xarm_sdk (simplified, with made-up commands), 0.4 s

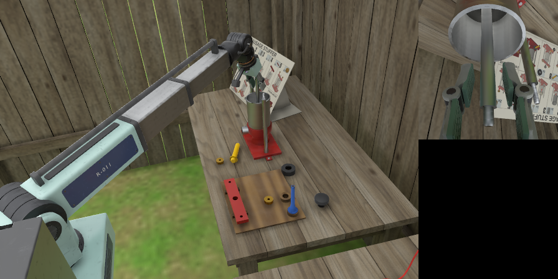R 669 -694 271, 28 -32 -90, 75 66 0, 34. Base. Camera -569 -367 936, 82 -7 -57, -17 -98 -13
arm.set_servo_cartesian([669.1, -694.2, 270.7, 179.9, 25.3, 131.2])
arm.set_gripper_position(297)
base.move(0.0, 0.0, 0.0)

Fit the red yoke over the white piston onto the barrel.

arm.set_servo_cartesian([669.1, -694.2, 303.6, 179.9, 25.3, 131.2])
base.move(0.1, 0.0, 0.0)
